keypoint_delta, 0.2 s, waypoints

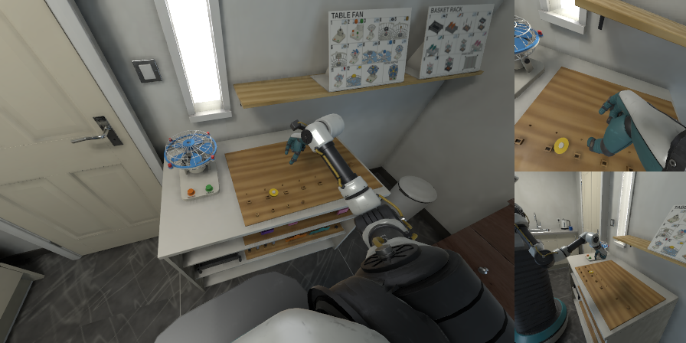R 136 526 557, -30 94 -16, -16 12 98, 33, tips 15 14 124, 15 79 125, 6 44 74, -10 40 66, -22 39 59. Base. Head -26 47. Camera 705, 0 74 67, 100 0 0

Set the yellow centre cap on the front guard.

R496527494489489486473487473t500501500i500498500m501500500r500500500l501499500 B500500500
